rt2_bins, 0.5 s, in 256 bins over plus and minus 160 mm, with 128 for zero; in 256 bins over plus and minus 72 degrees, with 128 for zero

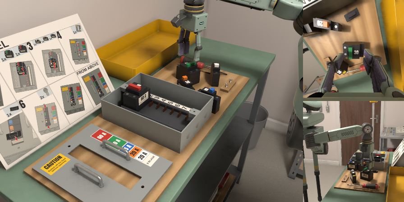R 650 -260 123, 0 0 -100, 91 -42 0, 56. Base. Camera 300 608 548, 42 -71 -56, -86 -50 0

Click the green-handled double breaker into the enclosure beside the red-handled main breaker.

0 128 127 112 128 128 128 135 128 128 128
